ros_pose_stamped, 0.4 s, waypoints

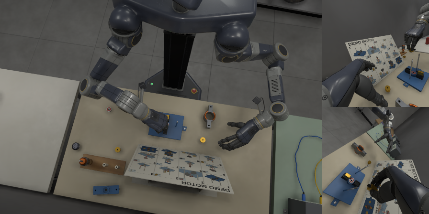R 417 -20 1041, 17 -1 -99, 4 100 0, 8, tips 15 33 124, 23 56 126, 6 57 126, -10 43 56, -22 42 51. L 396 285 1013, 6 -62 -78, -88 33 -33, 96, tips 15 12 123, 21 -106 124, 4 -106 125, -13 -107 122, -28 -104 102. Base. Camera 603 33 2010, -27 -6 -96, -18 98 -1
right_pose: {position: {x: 0.4169, y: -0.0202, z: 1.0406}, orientation: {x: 0.020, y: 0.996, z: -0.004, w: 0.085}}
right_gripper: {position: 0.0085}
right_thumb: {thumb_x: 0.0148, thumb_y: 0.0331, thumb_z: 0.1242}
right_index: {index_x: 0.0231, index_y: 0.0561, index_z: 0.1258}
right_middle: {middle_x: 0.0059, middle_y: 0.0569, middle_z: 0.1257}
right_ring: {ring_x: -0.0098, ring_y: 0.0431, ring_z: 0.0560}
right_little: {little_x: -0.0216, little_y: 0.0416, little_z: 0.0508}
left_pose: {position: {x: 0.3963, y: 0.2854, z: 1.0126}, orientation: {x: 0.496, y: -0.803, z: 0.297, w: 0.149}}
left_gripper: {position: 0.0960}
left_thumb: {thumb_x: 0.0150, thumb_y: 0.0121, thumb_z: 0.1231}
left_index: {index_x: 0.0211, index_y: -0.1057, index_z: 0.1242}
left_middle: {middle_x: 0.0040, middle_y: -0.1063, middle_z: 0.1253}
left_ring: {ring_x: -0.0125, ring_y: -0.1069, ring_z: 0.1216}
left_little: {little_x: -0.0281, little_y: -0.1044, little_z: 0.1022}
base: {forward: 0.0000, left: 0.0000, turn_left: 0.000}

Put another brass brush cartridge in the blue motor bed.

right_pose: {position: {x: 0.4122, y: 0.0149, z: 0.9622}, orientation: {x: 0.001, y: 0.997, z: -0.003, w: 0.078}}
right_gripper: {position: 0.0000}
right_thumb: {thumb_x: 0.0163, thumb_y: 0.0552, thumb_z: 0.1162}
right_index: {index_x: 0.0214, index_y: 0.0439, index_z: 0.1207}
right_middle: {middle_x: 0.0053, middle_y: 0.0454, middle_z: 0.1202}
right_ring: {ring_x: -0.0100, ring_y: 0.0434, ring_z: 0.0560}
right_little: {little_x: -0.0213, little_y: 0.0416, little_z: 0.0507}
left_pose: {position: {x: 0.3962, y: 0.2855, z: 1.0124}, orientation: {x: 0.495, y: -0.803, z: 0.297, w: 0.149}}
base: {forward: 0.0000, left: -0.0001, turn_left: 0.000}
